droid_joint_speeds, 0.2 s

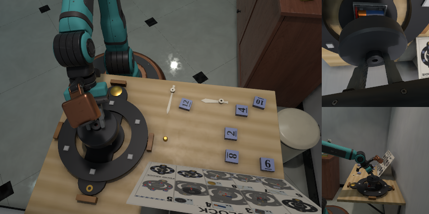R joints 112 -22 126 7 41 -12, -109 -459 117, -14 -56 -82, 97 -25 0, 31. Base. Camera -25 -801 741, 16 44 -88, 92 -40 -3

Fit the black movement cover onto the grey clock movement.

[0.00, 0.03, 0.13, 0.03, -0.16, -0.04, 1.00, 0.000, 0.000, 0.00]
